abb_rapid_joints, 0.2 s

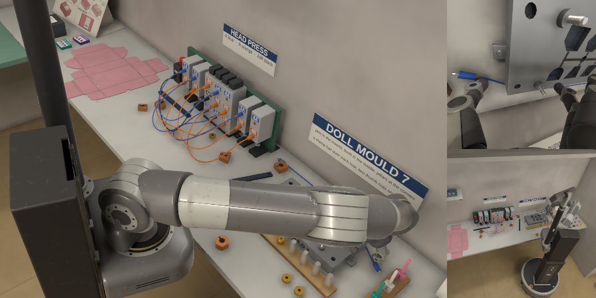R joints 40 75 46 81 -43 43 -119, 714 3 51, 14 41 -90, -39 86 33, 136, tips 0 -81 176, 30 125 157, 0 79 178, -30 125 157. Torso joints 867. Base. Camera -22 -604 1107, 30 69 -66, 94 -35 6
MoveAbsJ [39.6,74.6,46.4,81.5,-42.9,42.7,-119.2], vmax, fine, tool0;
g_MoveTo 136.4;
Set_thumb [0.0,-80.9,175.8];
Set_index [30.3,124.7,157.0];
Set_middle [0.0,78.9,177.7];
Set_ring [-30.3,124.9,156.6];
Set_torso [866.7];
Set_base [0.0,0.0,0.0];

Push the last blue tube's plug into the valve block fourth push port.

MoveAbsJ [39.9,74.9,46.5,81.5,-42.7,43.4,-119.5], vmax, fine, tool0;
Set_thumb [0.0,-81.6,175.8];
Set_index [30.3,124.2,156.5];
Set_middle [0.0,79.3,177.3];
Set_base [0.1,0.0,0.0];
